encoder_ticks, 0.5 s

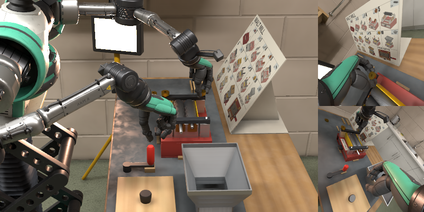R joints -25 82 42 132 88 -63 3, 415 -270 203, 0 0 -100, 82 57 0, 18, tips 15 31 124, 23 63 125, 6 64 125, -10 40 66, -21 39 60. L joints 94 18 -88 84 54 -108 119, 572 68 147, 1 -2 -100, -54 -84 1, 21, tips 15 -28 125, 23 -63 126, 6 -65 125, -10 -40 66, -22 -39 60. Torso joints 215. Base. Camera 385 -1299 858, 3 87 -49, 100 -4 0
1764,2982,2524,3551,3054,1330,2083,18,15,31,124,23,63,125,6,64,125,-10,40,66,-21,39,60,3121,2248,1042,3001,2659,819,3399,21,15,-28,125,23,-63,126,6,-65,125,-10,-40,66,-22,-39,60,215,0,0,2048

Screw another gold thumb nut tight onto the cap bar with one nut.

1764,2981,2525,3552,3053,1329,2083,18,15,31,124,23,63,125,6,64,125,-10,40,66,-22,39,60,3158,2217,996,2954,2725,806,3469,2,17,-51,117,22,-51,122,5,-54,122,-10,-40,63,-21,-39,58,215,0,0,2048
